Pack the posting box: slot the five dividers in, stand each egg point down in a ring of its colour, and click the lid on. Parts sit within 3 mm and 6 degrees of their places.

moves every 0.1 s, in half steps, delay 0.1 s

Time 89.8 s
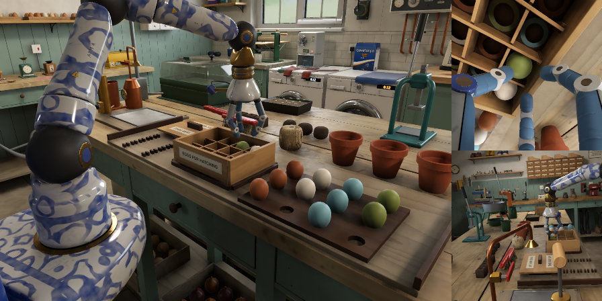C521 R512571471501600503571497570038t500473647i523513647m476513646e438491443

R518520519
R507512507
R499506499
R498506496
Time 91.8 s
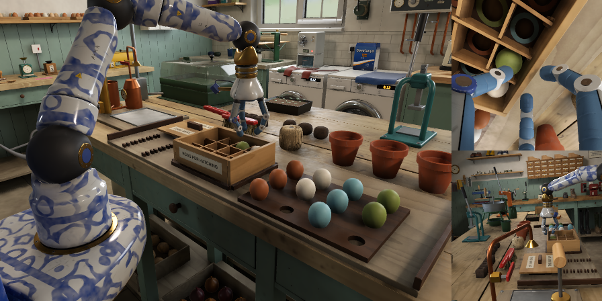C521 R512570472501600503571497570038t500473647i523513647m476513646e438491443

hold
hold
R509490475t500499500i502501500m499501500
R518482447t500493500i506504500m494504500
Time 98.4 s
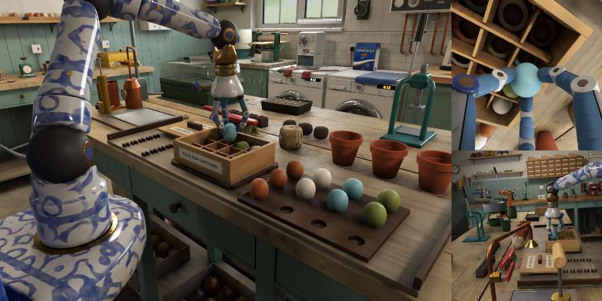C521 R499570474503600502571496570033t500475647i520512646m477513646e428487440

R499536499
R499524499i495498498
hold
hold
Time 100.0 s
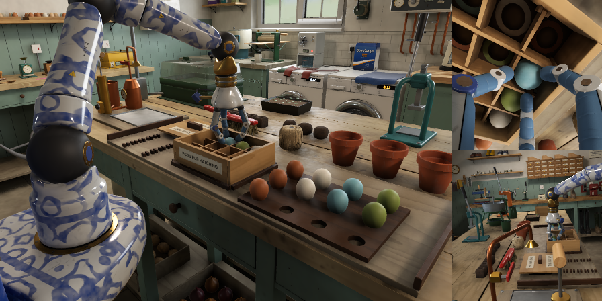C521 R499575474502600502571497570038t500473647i523514647m477513647e428487441

R500466500
R500476500
R500488500
hold
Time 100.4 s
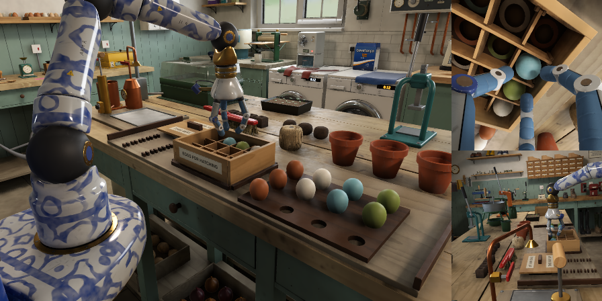C521 R499570474502600502571497570038t500473647i523514647m477513647e428486439

hold
hold
R517490478500498500500t500495500i505502500m495503500
R534482453499496501500t500490500i509505500m491505500
R555484423499492501500e532494483
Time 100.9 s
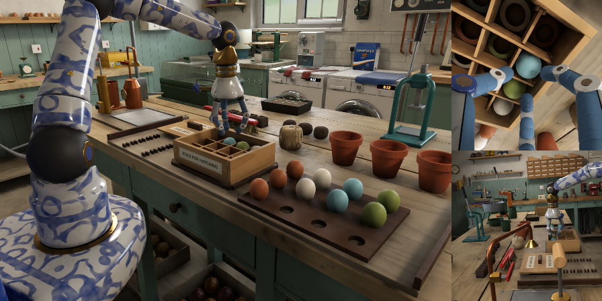C521 R501568472502600502570497571043t500470647i526515647m474515647e430485437

R568494406499488501500e542496484
R574502397499486501500e552500484
R576504394499488501500e556502486
R575506395499488499500e559508485
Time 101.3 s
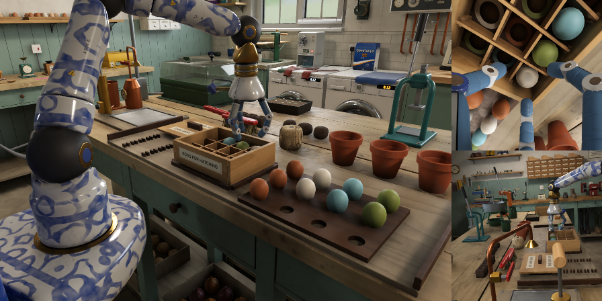C521 R515568452500600502564498577058t500463647i532518647m468518647e440485434

R575508395499488499500
R575510395497486500500
R576510397497486500500
R575510398499488499500
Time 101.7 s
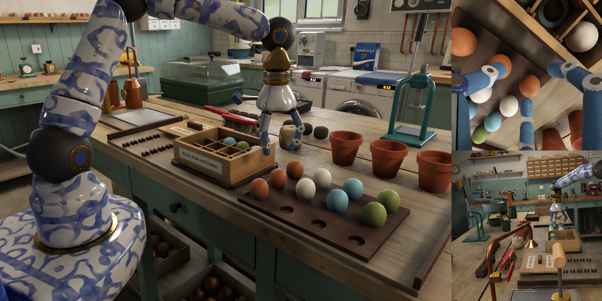C521 R531569431500600501557499582058t500463647i532519647m468518647e455488430

R574510397499488499500e577530475
R575512395500488500500e579536472
R572514401500488500500
R558514418499492499500
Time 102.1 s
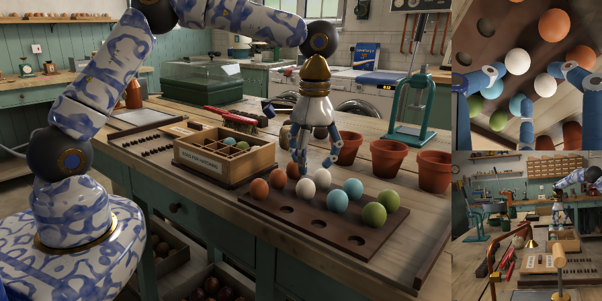C521 R547572409499600501549500587058t500463647i532519647m468518647e472496423

R542512441499494499500
R521506471
R508502491
R500500500
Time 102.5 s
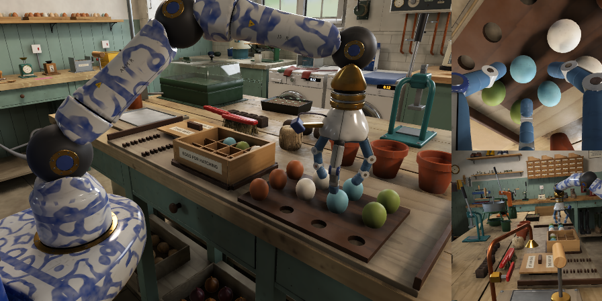C521 R555574399499600500545500589058t500463647i532519647m468518647e478499419

hold
R500502500t500503500i497498500m502499500
R500516497t500506500i495497500m504498500
R501532496m504498500
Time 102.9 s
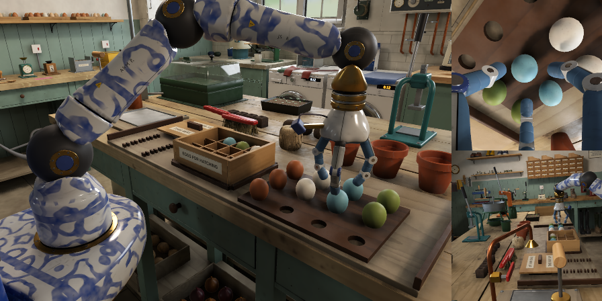C521 R555574399500600500546500589056t500465647i531518647m469518647e478499419

R501538496t500506500i495497500m504498500
R500532497t500506500i495497500m504498500
R499518499t500506500i495497500m504498500
Rt500506500i495497500m504497500
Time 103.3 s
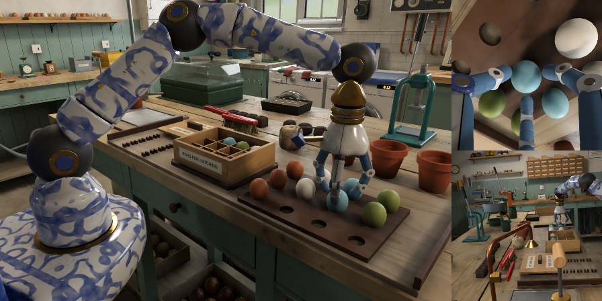C521 R555581398500600500546500589042t500473647i525514647m473515647e480501419

Rt500505500i495497500m504497500
Rt500500499i495497500m504497500
Rt500503499i497498499m502499499
Rt500507498i494496497m506497498
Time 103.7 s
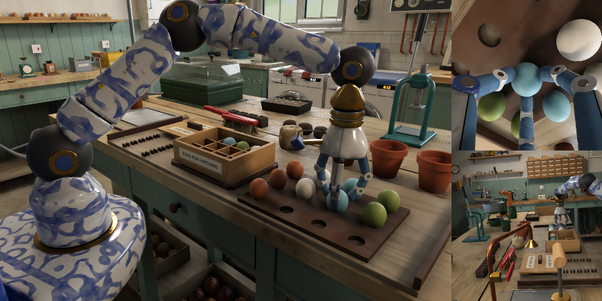C521 R555581398500600500546500589035t500475647i521512648m476513647e479501419

Rt500508497i493496496m507497497
Rm507496497
Rt500506498
Ri493495497
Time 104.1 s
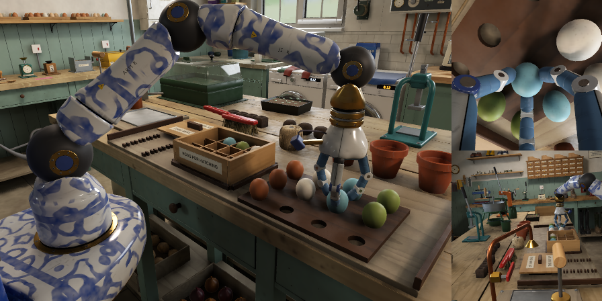C521 R555581398500600500546500589034t500477646i521512647m477513646e479501419

R499496501
R497474503
R492450509
R472428531500496500500e460468512
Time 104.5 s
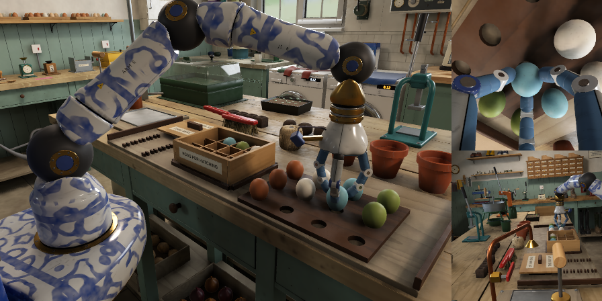C521 R554576399500600500546500589034t500476647i521512647m477513646e478499419

R448420558500492500500
R432420576500492500500
R424428582500492503500
R421434585500490503500
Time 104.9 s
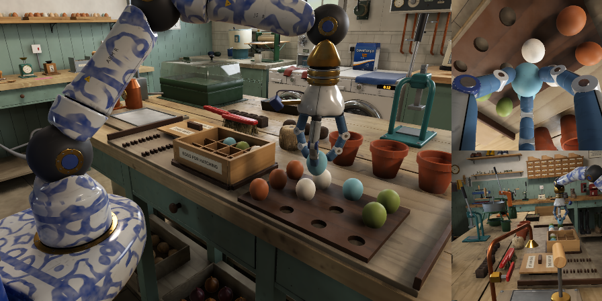C521 R541561413500600500541500591034t500476647i521512647m477513646e462488423

R417440590500490503500e414460503
R414448590500490503500e418464499
R414458592500492503500e423468490
R413480594500492503500e430474485
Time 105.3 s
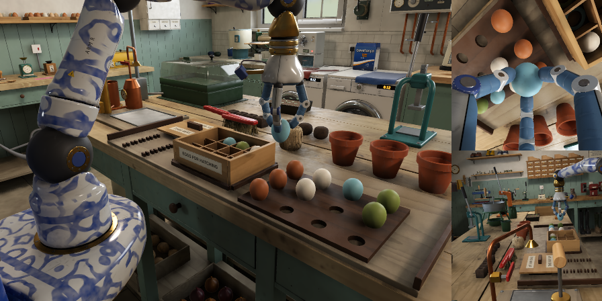C521 R524550431500600500535500594034t500476647i521512647m477513646e444480422

R414508593500490503500e441482488
R429554576501490501500e460492499
R449588554501492501500
R472592528500494503500
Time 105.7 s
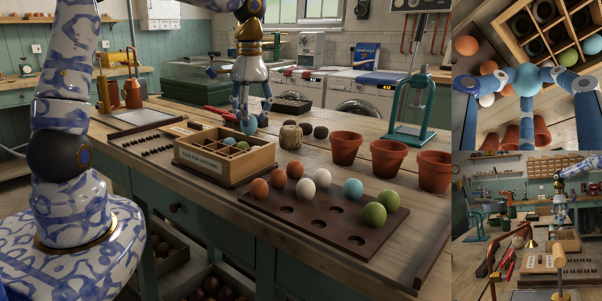C521 R509559446499600500529500596034t500476647i521512647m477513646e435478422

R488572511500496503500
R497540500501498501500
hold
R500500500
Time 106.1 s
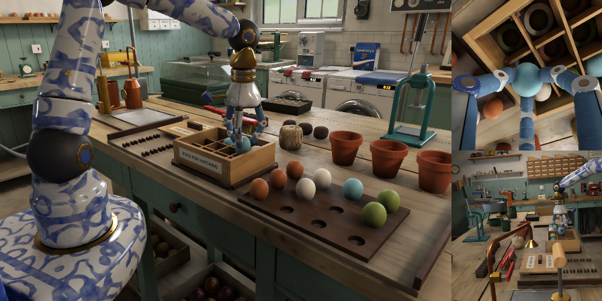C521 R508569447498600500527500596034t500476647i521512647m477513646e437480424

hold
R501500501500498500500
R501510501500492497500
R503520503500486497500
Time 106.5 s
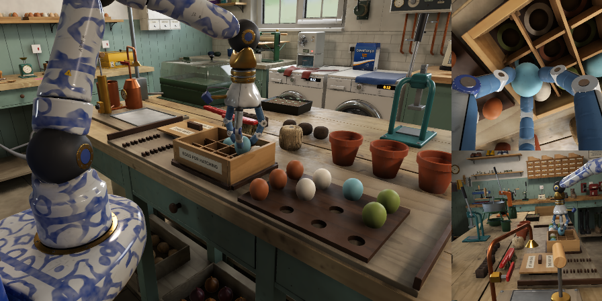C521 R508570448499600500524500597034t500476647i521512647m477513646e437480425

R503524505500486497500
R504524504500488497500
R501522501
R500520500
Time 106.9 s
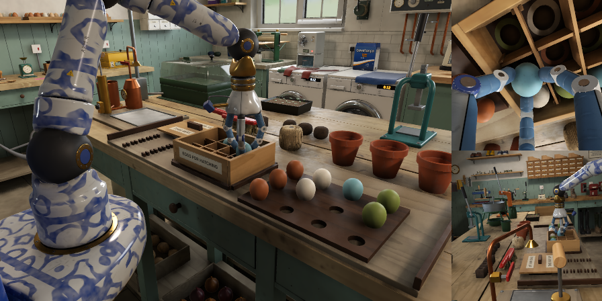C521 R509575448500600500516500599034t500476647i521512647m477513646e438481426

hold
Ri494495498m505495498
hold
hold
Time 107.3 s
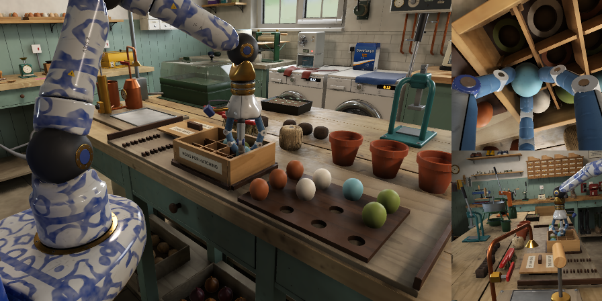C521 R509577448500600500516500599034t500476647i521512647m477513646e438481427

Rt500503499i497497499m503498499
Rt500501500i500500499m500501500
Rt500499500i501501500m499501500
Rt500498500i502501500m499501500
Rm499501500
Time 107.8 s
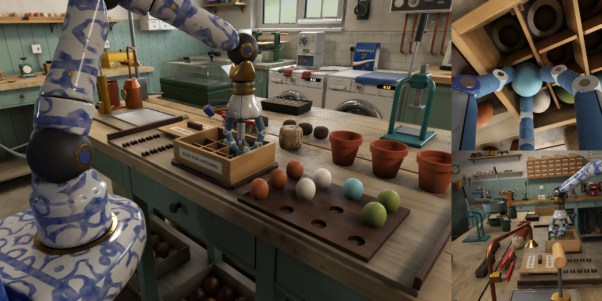C521 R509577448500600500516500599037t500475647i522513647m476514647e438481427

Rm499500500
Rm501499500
Rm502499500
R500494500
R500480500
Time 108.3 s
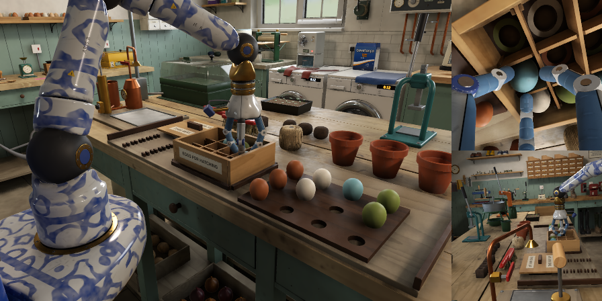C521 R509576448500600500516500599037t500474647i523513647m476513647e438481427

R500468500t500499500
R500466500
R500474500
hold
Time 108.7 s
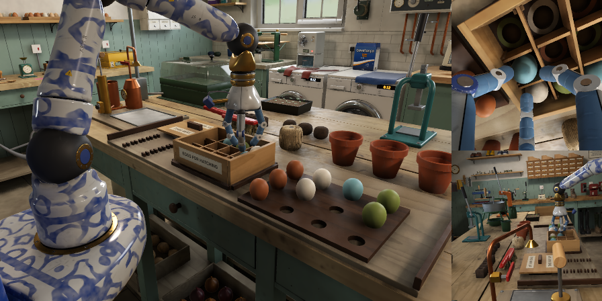C521 R509570448500600500516500599038t500473647i523513647m477513647e437479424

hold
hold
R523510486t500495499i504503500m496503500
R549518472t500490499i509505500m491505500e536520529
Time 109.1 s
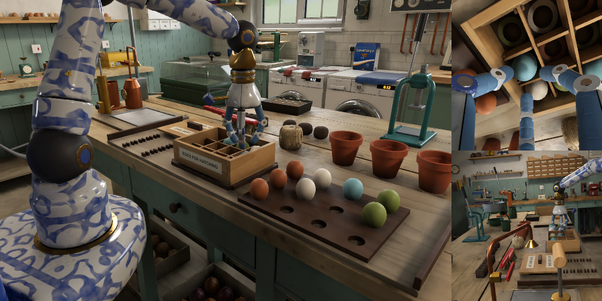C521 R510570447500600500516500599040t500472647i524514647m476514647e438480425

R562524464499500501500
R555524469
R534520480m489503503
Rm497501501
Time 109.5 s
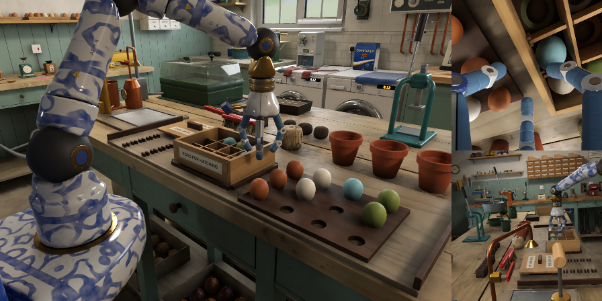C521 R521575442499600499516501599057t500463646i532518647m469518646e446485430

R500498497
hold
hold
R500502500
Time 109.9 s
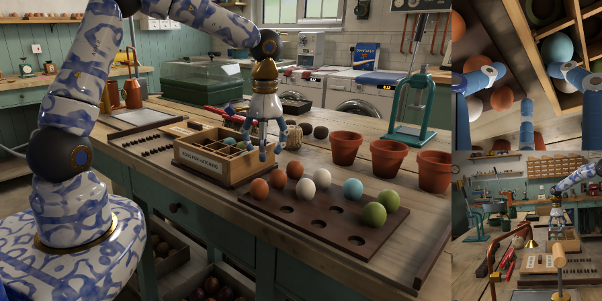C521 R521575441500600500516501599058t500463646i532518647m468519647e446484429

R503506500
R503508500
R500508500
R494502500
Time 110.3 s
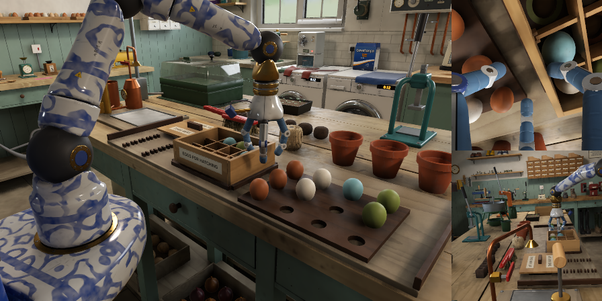C521 R521576441500600500516500599057t500463646i531518646m468519647e447485430

R490498502
R487496502
R485494502i503501501
R485496502i504501501
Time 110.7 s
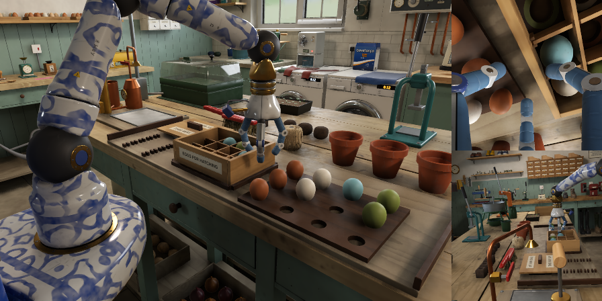C521 R519575442500600500516500599057t500463646i530518646m468519647e445484429

R485496502
R494498500i504502501
R503500500
R506500500
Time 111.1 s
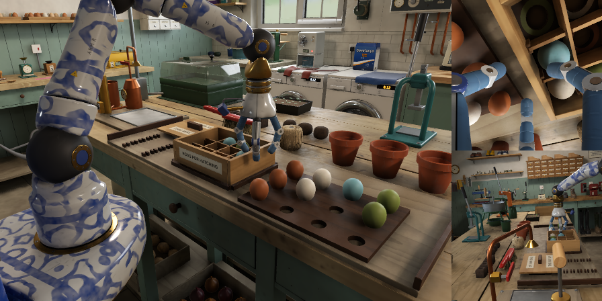C521 R518574442500600500516500599058t500463646i532518647m468519647e444483428

R503494500
R499486501
R493480505i499500500
R488480511
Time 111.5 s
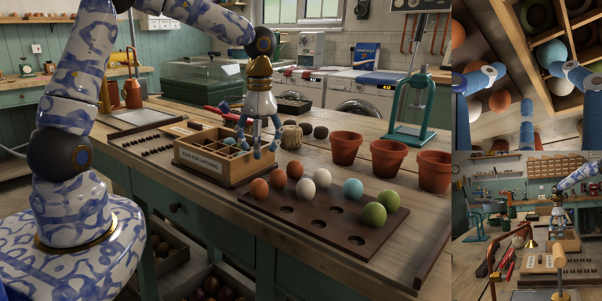C521 R517572442500600499516501599059t500463646i534519647m468519647e443482427

R482482517i498499500
R486488512
hold
hold
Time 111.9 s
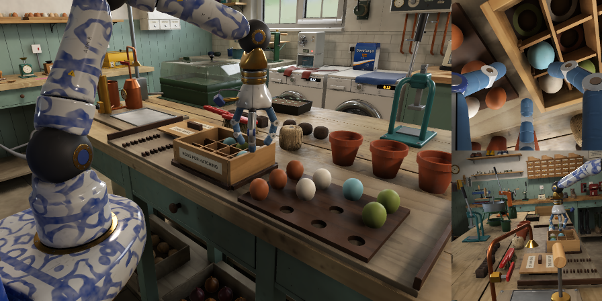C521 R515570444500600499516501599058t500463646i532519647m468519647e441481426

hold
R519494479
R539490457497502500500
R561494431496502502500e544520510
R578498416493502502500
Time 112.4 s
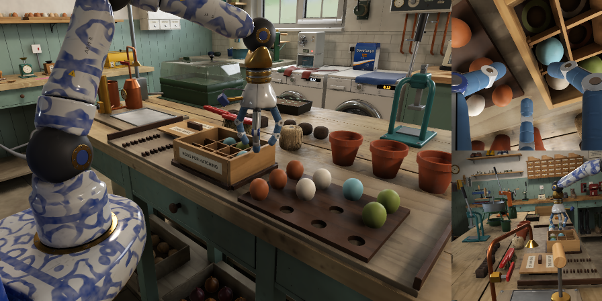C521 R520568439499600498517502599058t500463646i532519647m468519647e446483427

R586502408493504502500
R585504405492504500500
R583506405492504500500
R583506408492504500500
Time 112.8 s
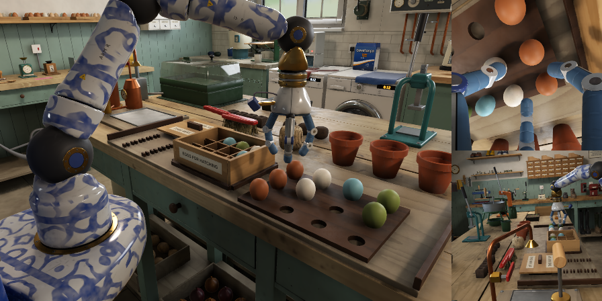C521 R538569419498600493519507598058t500463646i532519647m468519647e463491426

R584508406493504499500e584550478
R584508406493504499500e585558471
R584510406493504499500
R581512409493504499500
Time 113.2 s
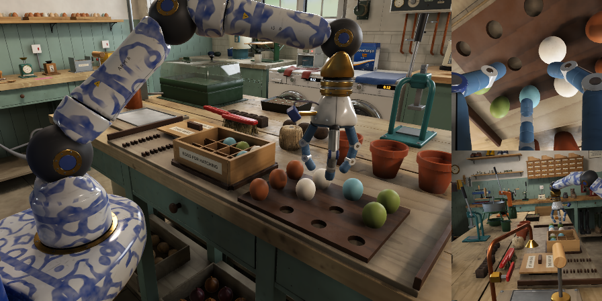C521 R555570400496599488522512597058t500463646i532519647m468519647e481503419

R565516427
R545516449497502500500
R524510476
hold
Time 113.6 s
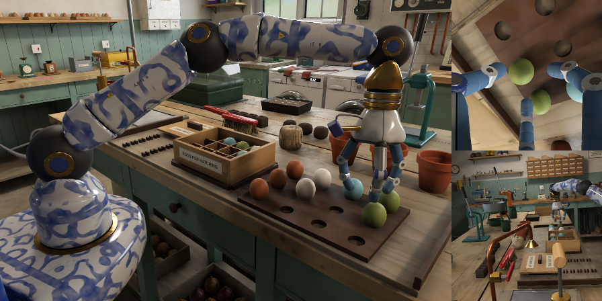C521 R568573386495599485524516596058t500463646i532519647m468519647e492513410

hold
R499498501
R500502500t500502501i497498500m503498500
R503516497499500499500t500504501i495497500m505497500
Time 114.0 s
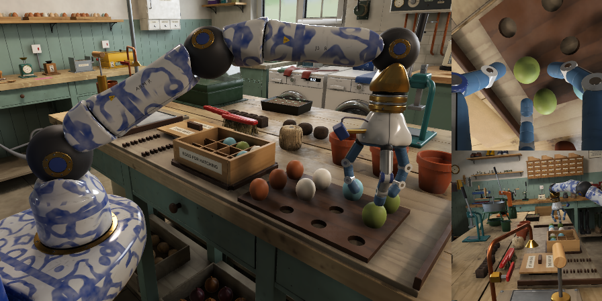C521 R568573386496599485524515596058t500463646i532519647m468518647e491513410

R503532494t500505500i495497499
R501536496t500506500i495497500m505497500
R501532499t500506500i495497500m505497500
R500518500t500505500i496497500m505497500
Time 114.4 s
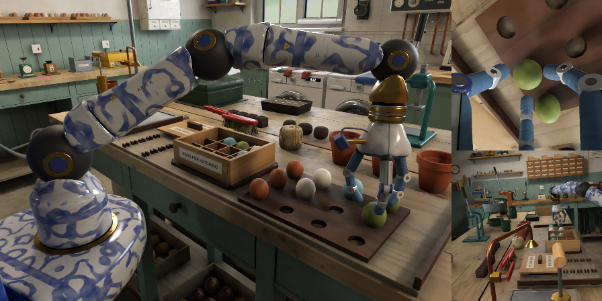C521 R569579386496599485524516596045t500469647i526515647m474515647e492514411

R500506500t500506500i495497500m505497500
Rt500506500i495497500m505497500
Rt500506500i498499500m505497500
Rt500503498i496498498m504498498
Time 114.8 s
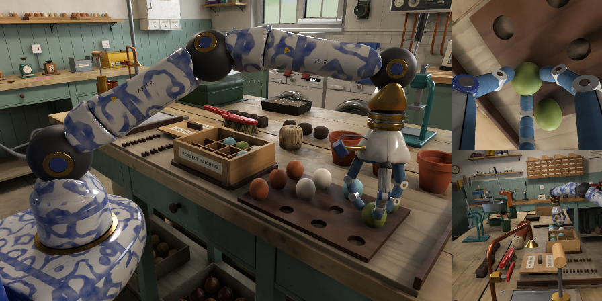C521 R569581386496599484524516596034t500476648i522513648m479513648e492514411

Rt500506497i492495496m508495496
Rt500505497m507496496
Rt500504499i495497498m505497498
hold
hold
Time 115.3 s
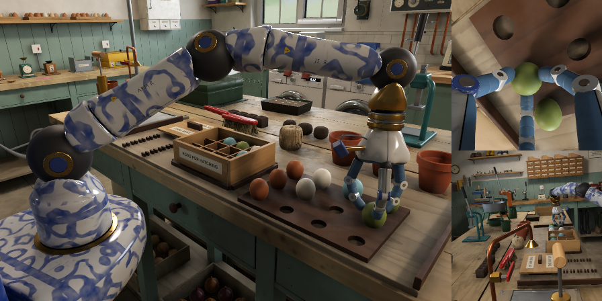C521 R569581386496599485524516596033t500475647i522512647m479512647e492514411

R497472503t500504498
R489444509
R462422530500496500500e460450526
R435418555500492500500e432428546
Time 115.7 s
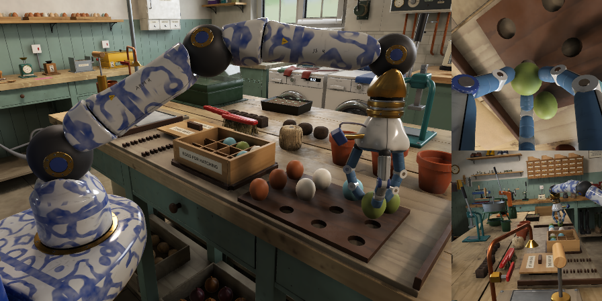C521 R565572388496599485523516596033t500475646i522512647m479512647e488509413

R415420571500492500500t500505499i494497498m506496498e409418553
R405430576500492500500t500506498i493496497m507496497
R401438580499490501500
R400444585499490501500
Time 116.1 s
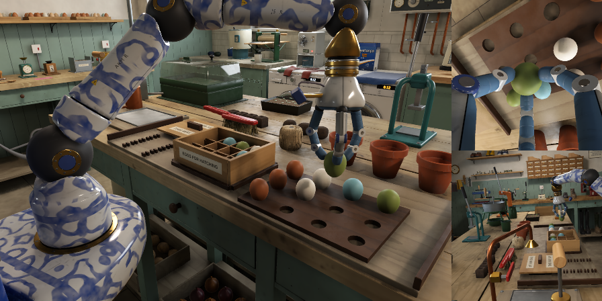C521 R547557403499599485517516597033t500476647i521512647m479512647e468492422

R397448585500492503500
R396452584500492503500e398452500
R394462585500490503500
R393474589500490503500
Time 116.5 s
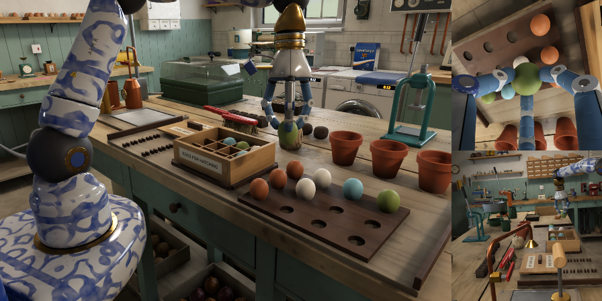C521 R525548420499599484510516598033t500476646i521512647m479512647e445481422

R393496587500492503500
R398522583499492501500
R415564571499492501500
R435594552500492503500
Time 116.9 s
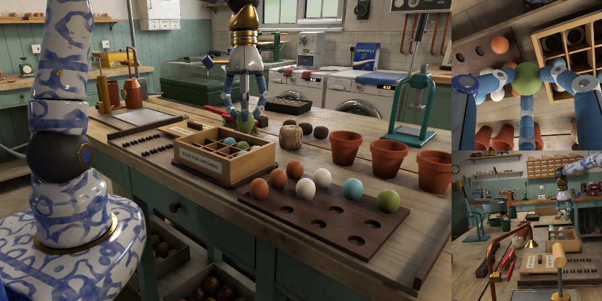C521 R505552436500599483504517599033t500476646i521512647m479512647e432475415

R463596529500494503500e493506526
R484578512500496503500e500510533
R495544503501498501500e503506521
R499516499
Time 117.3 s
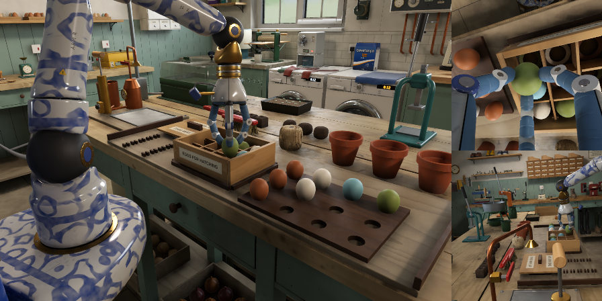C521 R500569440499599483501517599033t500476646i521512647m479512647e432477420

hold
hold
R500516500
R500534497499500499500
